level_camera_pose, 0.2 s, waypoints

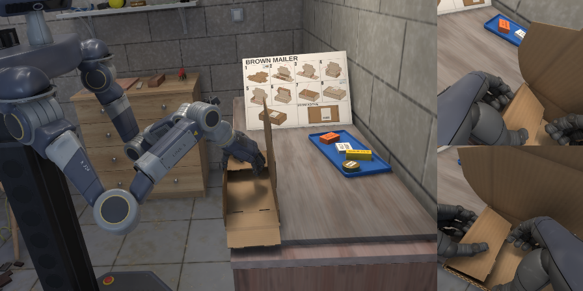R 24 484 927, -13 90 41, 99 13 4, 71, tips 13 -1 124, 21 85 125, 4 85 125, -12 86 121, -28 88 109. L 48 498 1003, 47 57 -68, -73 -18 -66, 51, tips 19 -13 125, 21 -80 125, 4 -79 125, -12 -77 121, -27 -79 109. Base. Camera 1390, -4 41 91, 100 9 0
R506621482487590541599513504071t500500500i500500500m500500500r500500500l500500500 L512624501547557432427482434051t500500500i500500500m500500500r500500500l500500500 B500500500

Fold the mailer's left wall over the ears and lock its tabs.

R510626486498588547600502500062t502510501i500501500 L511625500549557434430480431042t497496500i499506500m500504500r500505500l500504500
